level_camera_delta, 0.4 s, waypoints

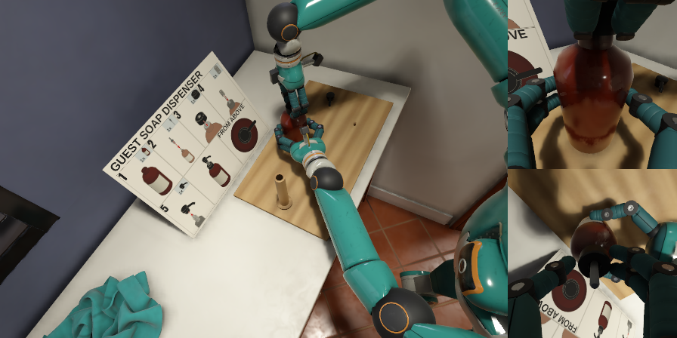R -1 595 553, -1 100 0, 39 0 -92, 38, tips 0 -28 146, 12 27 146, -12 27 146. L 0 677 546, -26 25 93, 96 1 27, 67, tips 0 42 145, 12 -41 146, -12 -42 147. Base. Camera 765, -15 84 52, 99 17 0

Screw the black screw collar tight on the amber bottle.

R500500500501404500499t500501500i500500500m500500500 L500500500500500500485t500482497i500515498m500514498 B500500500
